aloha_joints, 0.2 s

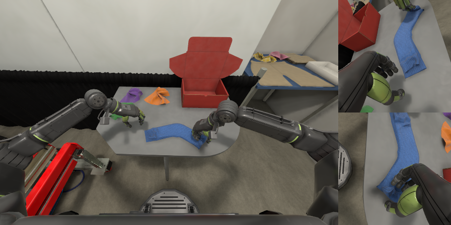R joints 63 53 -75 119 70 -74 7, 382 -171 842, -18 -28 -94, 51 79 -33, 38, tips 15 21 124, 21 74 125, 4 75 125, -13 72 122, -28 74 109. L joints 51 54 -53 106 86 -66 -27, 452 177 879, 0 0 -100, -37 93 0, 40, tips 15 -19 124, 21 -75 125, 4 -74 125, -13 -75 122, -28 -77 109. Torso joints 393. Base. Head 0 48. Camera 101 0 1360, 67 0 -74, 0 -100 0
[0.887, 0.935, -0.921, 1.854, 1.499, -1.155, -0.471, 0.42, 0.015, -0.019, 0.124, 0.021, -0.075, 0.125, 0.004, -0.074, 0.125, -0.013, -0.075, 0.122, -0.028, -0.077, 0.109, 1.092, 0.927, -1.308, 2.076, 1.223, -1.288, 0.114, 0.40, 0.015, 0.021, 0.124, 0.021, 0.074, 0.125, 0.004, 0.075, 0.125, -0.013, 0.072, 0.122, -0.028, 0.074, 0.109, 0.393, 0.000, 0.000, 0.000, -0.001, 0.837]

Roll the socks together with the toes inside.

[0.887, 0.935, -0.921, 1.853, 1.499, -1.155, -0.471, 0.42, 0.015, -0.019, 0.124, 0.021, -0.075, 0.125, 0.004, -0.074, 0.125, -0.013, -0.075, 0.122, -0.027, -0.077, 0.109, 1.023, 0.999, -1.270, 2.108, 1.196, -1.108, 0.076, 0.40, 0.015, 0.020, 0.124, 0.021, 0.073, 0.125, 0.004, 0.073, 0.125, -0.013, 0.074, 0.122, -0.028, 0.076, 0.109, 0.393, 0.000, 0.000, 0.000, -0.001, 0.837]
